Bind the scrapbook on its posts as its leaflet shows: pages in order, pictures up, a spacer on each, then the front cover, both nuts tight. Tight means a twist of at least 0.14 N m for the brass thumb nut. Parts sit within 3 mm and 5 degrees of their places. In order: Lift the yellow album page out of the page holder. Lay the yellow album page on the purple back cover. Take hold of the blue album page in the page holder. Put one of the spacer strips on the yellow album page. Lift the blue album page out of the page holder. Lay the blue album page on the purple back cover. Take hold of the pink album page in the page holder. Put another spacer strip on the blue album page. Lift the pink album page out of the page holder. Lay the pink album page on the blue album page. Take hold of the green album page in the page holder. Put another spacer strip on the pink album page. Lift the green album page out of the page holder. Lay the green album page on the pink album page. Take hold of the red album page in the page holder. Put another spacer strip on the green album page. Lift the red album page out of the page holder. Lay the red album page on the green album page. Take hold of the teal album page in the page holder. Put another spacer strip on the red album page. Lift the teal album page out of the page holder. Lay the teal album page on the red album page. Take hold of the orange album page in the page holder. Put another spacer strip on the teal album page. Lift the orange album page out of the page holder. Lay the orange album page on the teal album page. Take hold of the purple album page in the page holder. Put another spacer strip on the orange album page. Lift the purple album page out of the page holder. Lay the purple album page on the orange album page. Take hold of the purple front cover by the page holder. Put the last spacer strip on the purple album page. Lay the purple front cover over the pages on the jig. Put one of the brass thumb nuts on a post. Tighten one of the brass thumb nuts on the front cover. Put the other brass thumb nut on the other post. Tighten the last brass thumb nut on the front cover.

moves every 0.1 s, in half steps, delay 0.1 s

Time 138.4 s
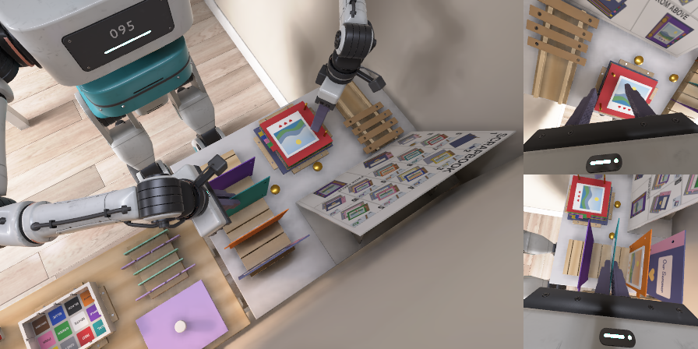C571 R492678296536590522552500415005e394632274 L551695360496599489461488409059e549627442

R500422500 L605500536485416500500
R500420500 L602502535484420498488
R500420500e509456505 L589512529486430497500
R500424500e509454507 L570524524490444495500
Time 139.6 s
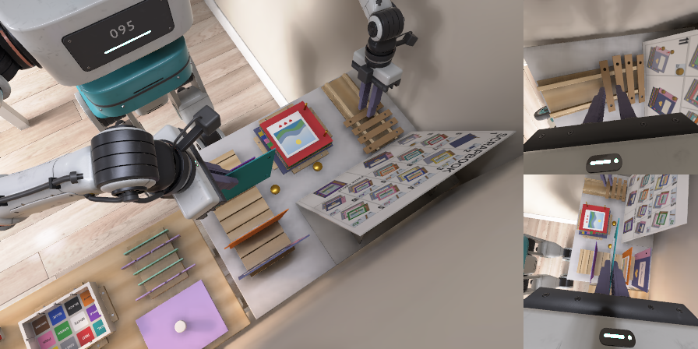C571 R492642296536591522553500415005e400613277 L585705371515596475550471418025e543629455

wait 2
L498506501
L498514501499498498500
L498522501
L498524501
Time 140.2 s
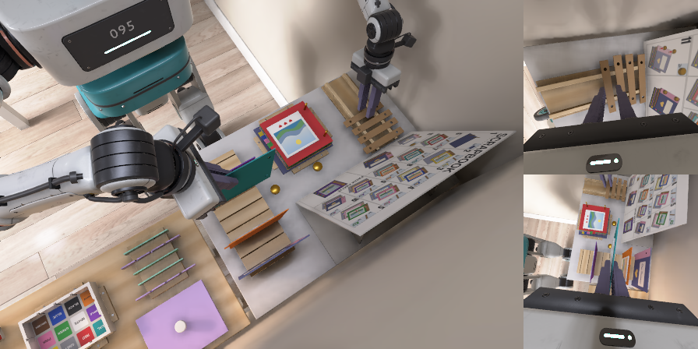C571 R492642296536591522553500415005e400613277 L585707372515596475550471418025e543629455

L498518501
L498510501
L499504503
L498502505503498501500
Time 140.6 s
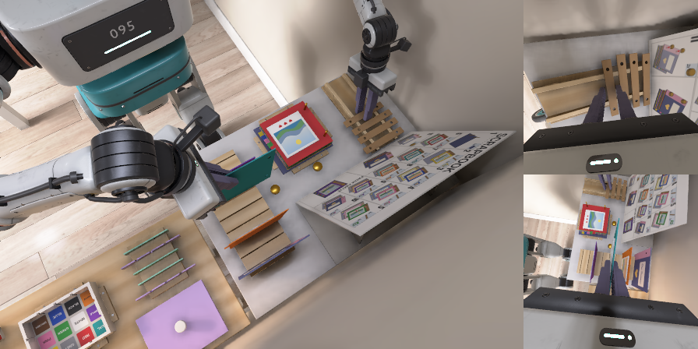C571 R492642296536591522553500415005e400613277 L585711372516595475550470419025e543629455

L498500505516498509500
L498498501528500517500e530496439
L499498498531500520500
L500496500531500518500
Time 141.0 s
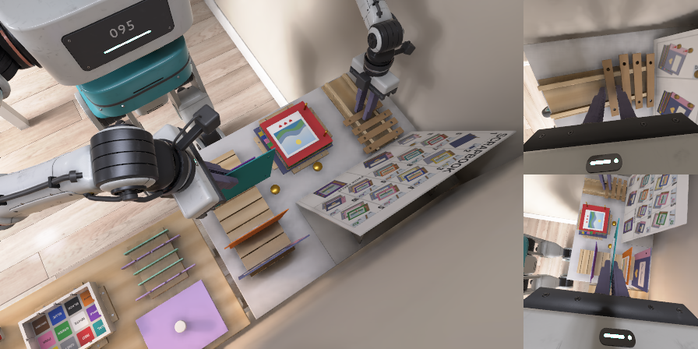C571 R492642296536591522553500415005e400613277 L584711372510598485552483416025e546629449

R500500500 L500498500520500512500
hold
hold
hold
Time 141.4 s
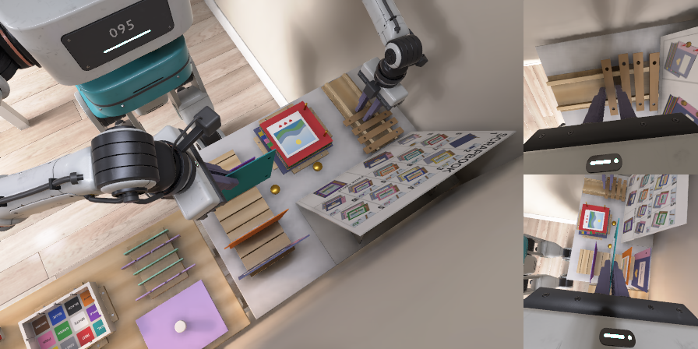C571 R492642296536591522553500415005e400613277 L584710372500600500553500415025e550629438

hold
L500500500500500500484
hold
hold
L500500500
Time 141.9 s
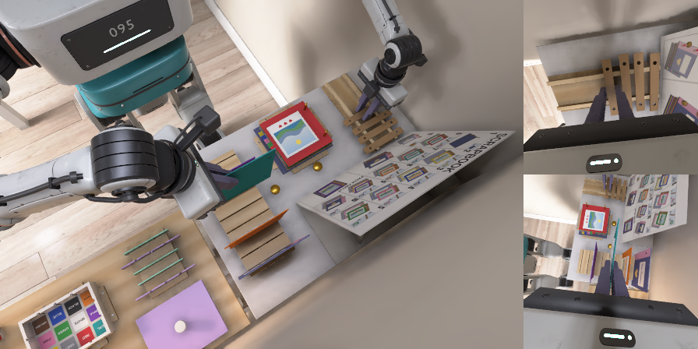C571 R492642296536591522553500415005e400613277 L584710372501600500553500415019e550629438

hold
hold
R501500504507506502500 L500490500
R501500508518512502500 L498478501500502500500
R501498514532522505500 L493464498500508500500
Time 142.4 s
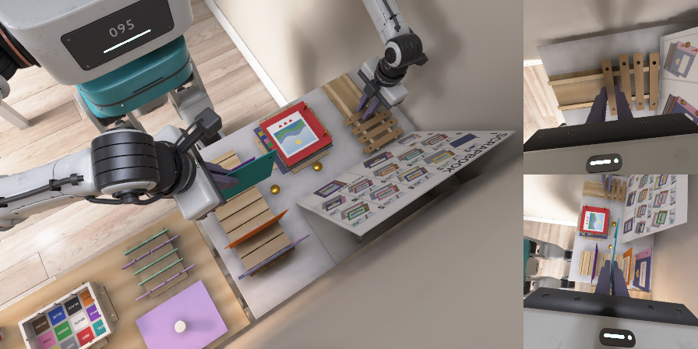C571 R492642297536590525550504413005e400613277 L584709372501600500553499415019e550629438

R501498519544532508500 L485454495500518500500
R505498524556542510500 L471454492501536502500
R506500526564548509500 L457462489503552501500
R508508525566550510500 L444472483500568500500
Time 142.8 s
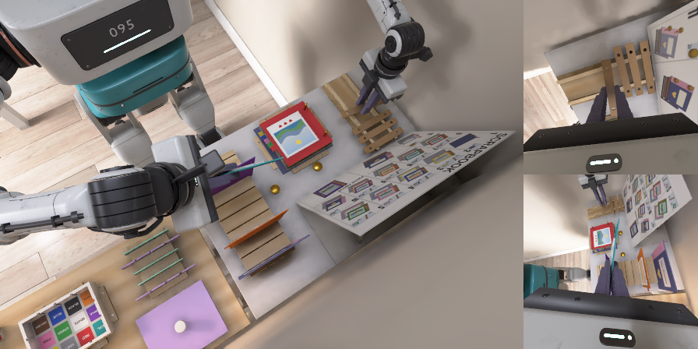C571 R493642301541580545524538411005e399619276 L579700371500600500534500406019e550627440

R508516525569548511500e452562487 L435480483501578502500e497490503
R510528526569548511500 L431484482501582502500e500488500
R509538522566548510500 L430484480501582502500
R507538519559544509500 L431486482501582502500
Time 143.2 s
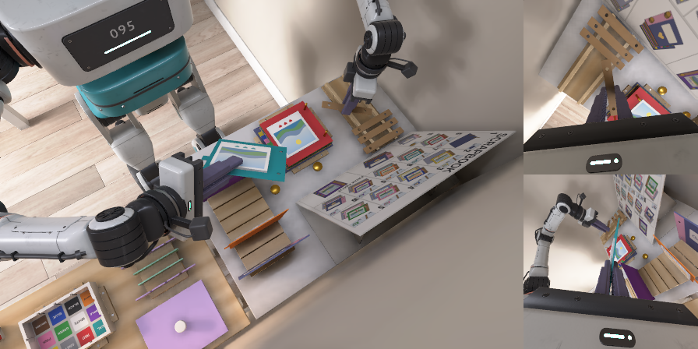C571 R495647307555555562490579439005e389632273 L565695367501600500476500403019e549626441

R507534512550538508500 L433488483501582502500
R506524509537526507500 L438494484501574502500
R502516506523516504500 L447502486501564502500
R501508504510508503500 L461512489500546500500
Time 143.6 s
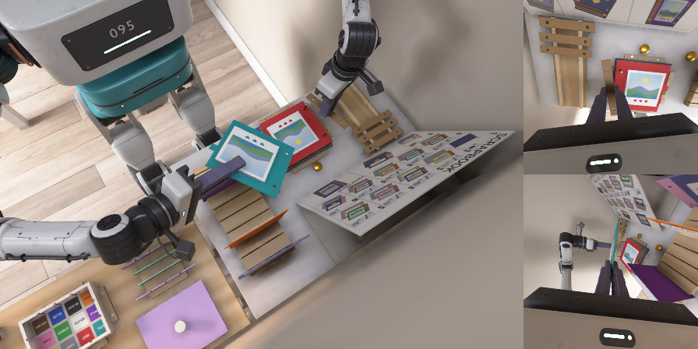C571 R496653309569537562474593473005e378645274 L551693364500600500427500432019e550625439

R501502502503502501500 L476520492500528500500
R500500500 L488520498500514500500
L496516500
L500508500
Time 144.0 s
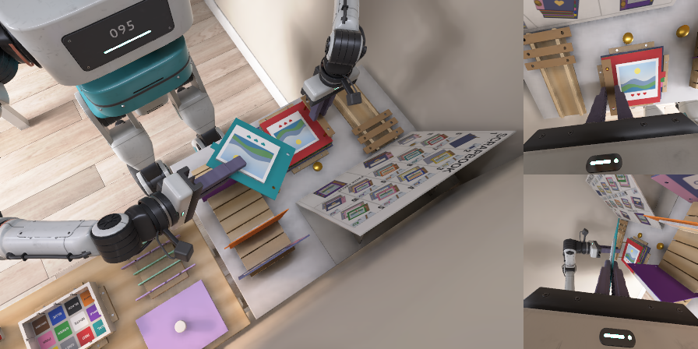C571 R497654309570536562473593476005e377647274 L547697362500600500415501448019e550626437

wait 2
L500500500
hold
L501502502498500501500
L501506502
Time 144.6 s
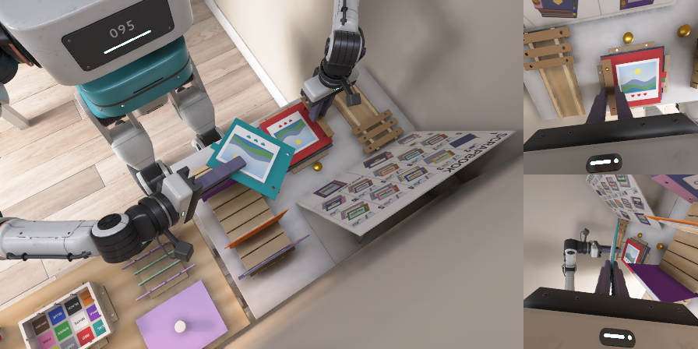C571 R497654310570536562473593476005e377647274 L547698362500600500415500447019e550626437

L501510502
L500516500
L500526500
L500534500e502502499
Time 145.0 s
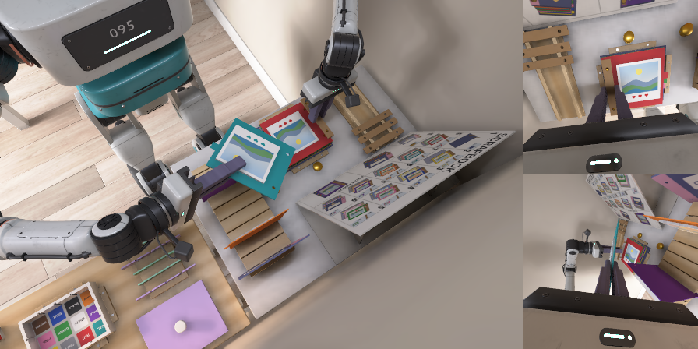C571 R497654310570536562473593476005e377647274 L547700363500600499415500447019e550627438

L500528500e502500499
L500516500500500500510
L500506500500500500507
hold
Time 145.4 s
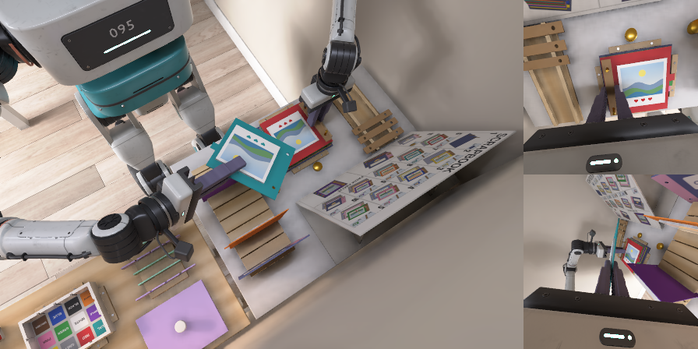C571 R497654310570536562473593476005e377647274 L547706363500600500415500447019e550628437

hold
hold
hold
hold
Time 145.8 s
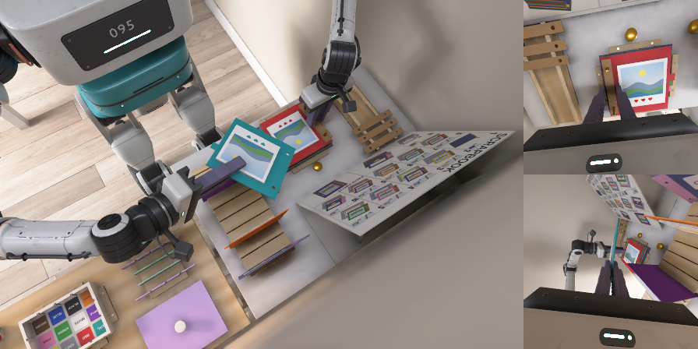C571 R497654310570536562473593476005e377647274 L547706363500600500415500447026e550628437

hold
L500488500500500500506
L499470498498502501526
L493444488496510500500
L484422476493518503540
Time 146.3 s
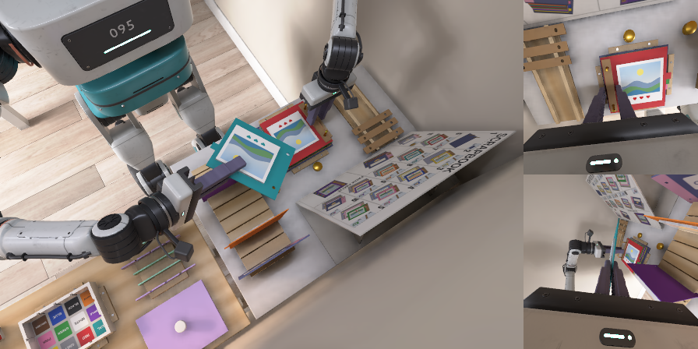C571 R497654310570536562473593476005e377647274 L547701362500600499414499449032e550627438

L474402461489530504537
R503500501 L466388447485542506540e504470473
R507504506 L457384435483550507528e505464459
R516508513 L451388429480556508524e505468453
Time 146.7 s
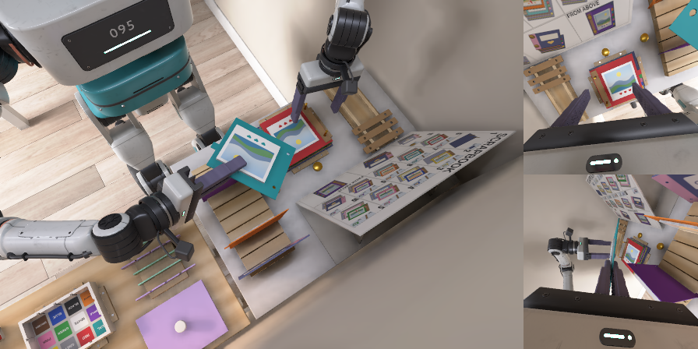C571 R497654310570536562473593476005e377647274 L540679353495599490404492473108e551622435

R531516529 L440408429478560509500e504476451
R543522539 L432430432478560509503e503482447
R548524541 L428460438480554508500e502490450
R546524540 L430482448483546507500e501496459
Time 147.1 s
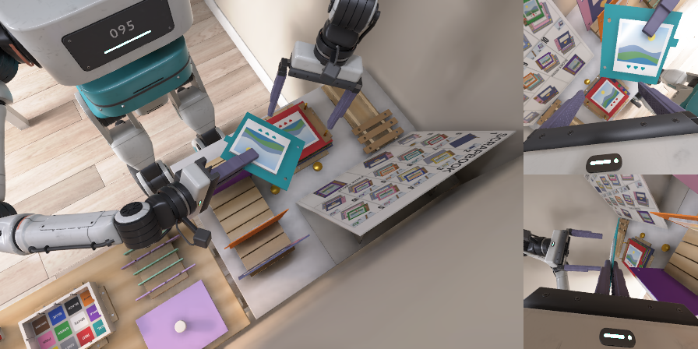C571 R504658316569536562473593476005e382648275 L527660338482596479403486519128e552617424

R536518531 L446494466487534505500e501498474
R523512519 L466498479491522506500
R510504509 L483502490
L494502496498502501500
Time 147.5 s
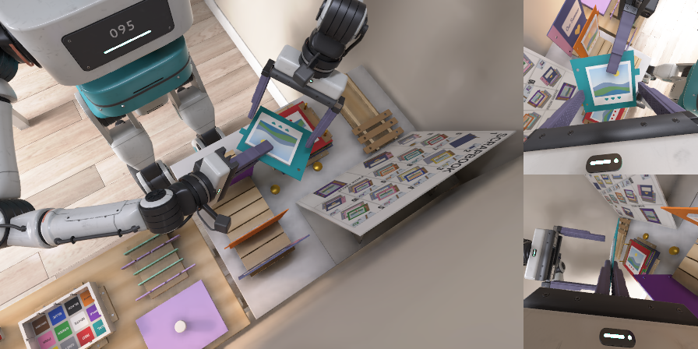C571 R511661322570536562473593476005e390650276 L517659331473593477410485541128e552616417

hold
hold
L501506497
L499514496
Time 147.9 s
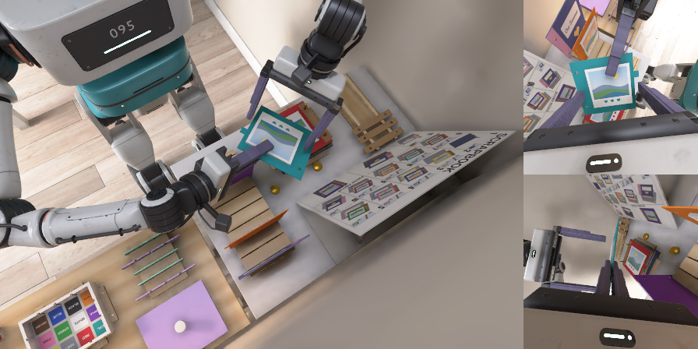C571 R511661322570536562473593476005e390650276 L516659331473593476410485542128e552616417

L495522493499498503500
L495524493499498503494
L498518494
L497510497
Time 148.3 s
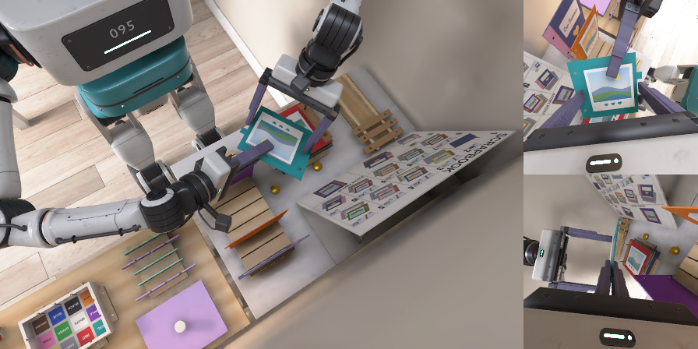C571 R511661322570536562473593476005e390650276 L515664329472593476410484541128e552618417

L497506499
hold
hold
L500500500500500500472
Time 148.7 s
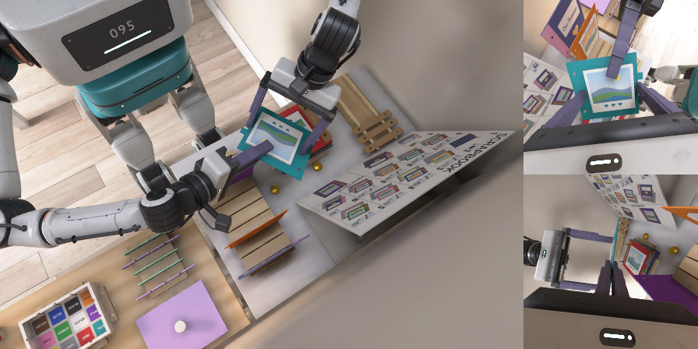C571 R511661322570536562473593476005e390650276 L515665329472593475410484541122e552618417

hold
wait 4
R501500502500500500515
hold
hold
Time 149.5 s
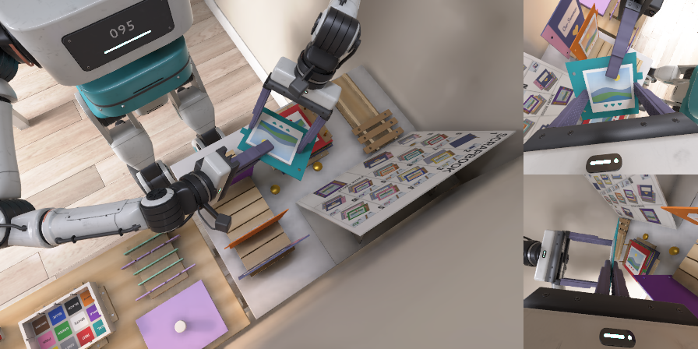C571 R511661322570536562473593476005e390650276 L515665329472593475410484541107e552618417

hold
R499500498
hold
R494498496
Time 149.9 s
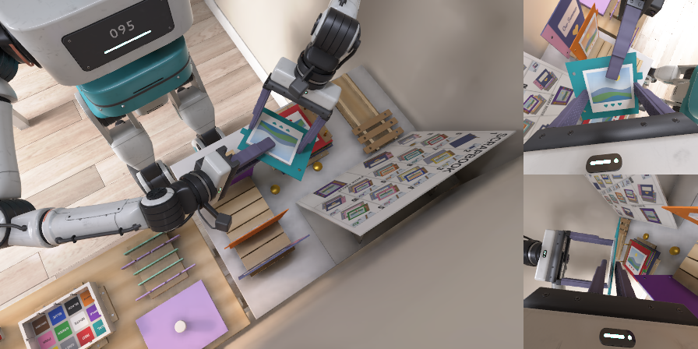C571 R511661322570536562473593476020e390650276 L515665329472593476410484541107e552618417

R487494488
R473488476499498498500 L503502503
R461480462495496498500 L507504508
R456480449487490499497 L515512516502494499500
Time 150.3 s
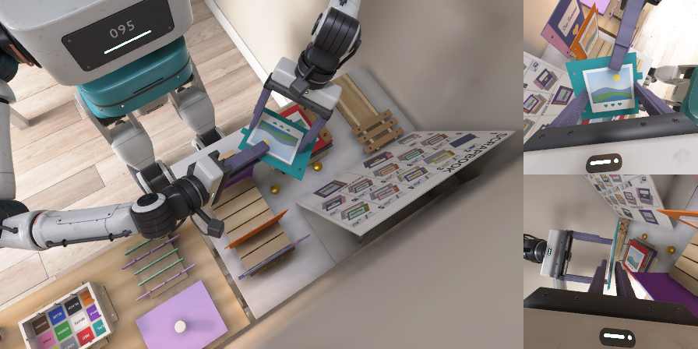C571 R507659318570536562474593475020e387649276 L516665329472593476410484541107e552619417

R462484442473478496500 L525520526506486498500
R474494439458466493500e528458493 L534534536511470496500
R491504439445456492500 L535550546519452493500
R502512439435450489500 L536560553526436490500
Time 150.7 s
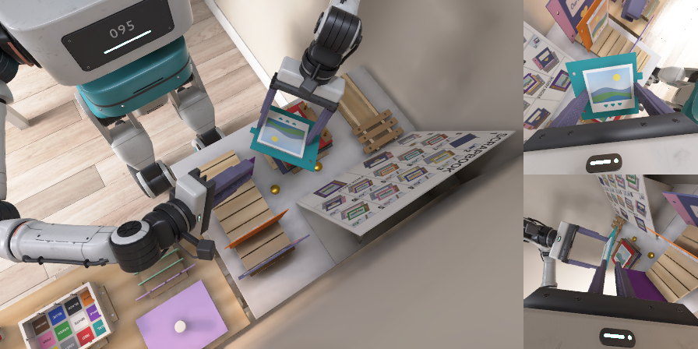C571 R500657306559549564485585449017e386644274 L521671336479595477404484524107e552620423

R506514438429446489500 L535564557531426490500
R509516434427446490500 L530566555531426490500
R510514432429446489500 L524566549528432489500e501502491
R510518434433448488500 L517562538520448492500
